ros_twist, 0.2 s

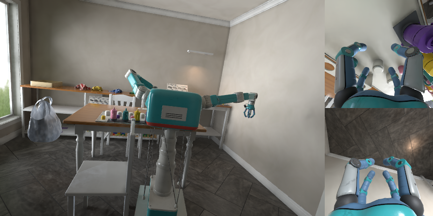R 306 -802 193, -1 1 -100, 95 -32 -1, 31, tips 0 -22 123, 22 0 123, 0 22 123, -22 0 123. L 432 190 138, 0 0 -100, -96 -28 0, 74, tips 0 44 123, 44 0 123, 0 -44 123, -44 0 123. Base. Camera -1401 133 509, 98 -3 -19, -1 -99 12

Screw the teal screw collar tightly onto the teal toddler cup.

right_twist: {linear: {x: 0.000, y: 0.000, z: 0.000}, angular: {x: 0.00, y: 0.00, z: 0.00}}
right_gripper: {position: 0.031}
right_thumb: {thumb_x: 0.000, thumb_y: 0.000, thumb_z: 0.000}
right_index: {index_x: 0.000, index_y: 0.000, index_z: 0.000}
right_middle: {middle_x: 0.000, middle_y: 0.000, middle_z: 0.000}
right_ring: {ring_x: 0.000, ring_y: 0.000, ring_z: 0.000}
left_twist: {linear: {x: 0.133, y: -0.134, z: -0.065}, angular: {x: -0.01, y: -0.01, z: 0.64}}
left_gripper: {position: 0.075}
left_thumb: {thumb_x: 0.000, thumb_y: 0.000, thumb_z: 0.000}
left_index: {index_x: 0.000, index_y: 0.000, index_z: 0.000}
left_middle: {middle_x: 0.000, middle_y: 0.000, middle_z: 0.000}
left_ring: {ring_x: 0.000, ring_y: 0.000, ring_z: 0.000}
cmd_vel: {linear: {x: 0.000, y: 0.000}, angular: {z: 0.00}}
